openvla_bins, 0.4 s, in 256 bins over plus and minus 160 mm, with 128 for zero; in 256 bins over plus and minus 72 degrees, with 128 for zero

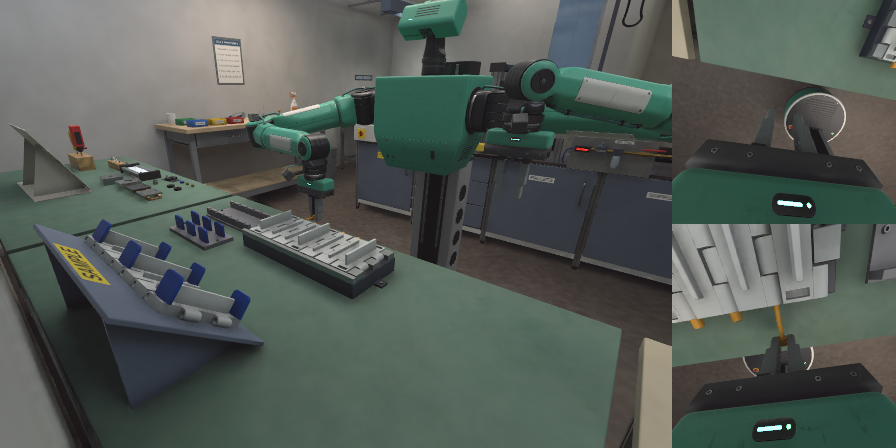R -61 -24 1027, 0 92 38, -76 -25 61, 11. L 356 -69 695, 0 92 38, -76 -25 60, 26. Base. Camera 409, 0 -93 -38

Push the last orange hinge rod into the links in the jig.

107 136 107 128 128 128 0 128 128 128 128 128 128 61 128 128 128
